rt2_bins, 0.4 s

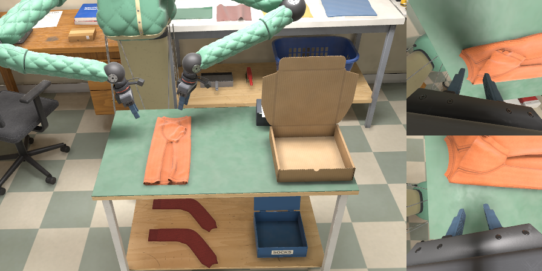R 561 46 101, 0 29 -96, 97 23 7, 42. L 502 249 94, 2 -26 -97, 92 -38 11, 42. Base. Camera 2073 377 1165, -78 -2 -62, 0 100 -4

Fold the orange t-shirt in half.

0 87 163 105 135 128 99 157 117 140 105 115 135 171 157 128 128 128
